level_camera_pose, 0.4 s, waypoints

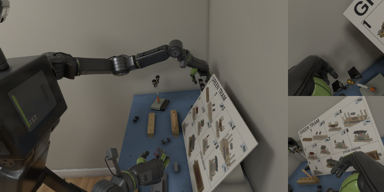R -40 504 483, 9 35 93, 100 0 -10, 30, tips 15 24 124, 24 69 125, 6 69 126, -10 40 66, -21 39 59. L 225 458 890, 8 98 18, -100 7 7, 24, tips 15 -20 124, 15 -73 126, 6 -45 71, -10 -42 62, -21 -38 57. Base. Camera 635, -7 49 87, 99 14 0
R490626371509535593600500490030t500500500i500500500m500500500r500500500l500500500 L556614473508598518400507507024t500500500i500500500m500500500r500500500l500500500 B500500500

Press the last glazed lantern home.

L556614473508598518400507507022i500501500m499501503r499500503l500499502
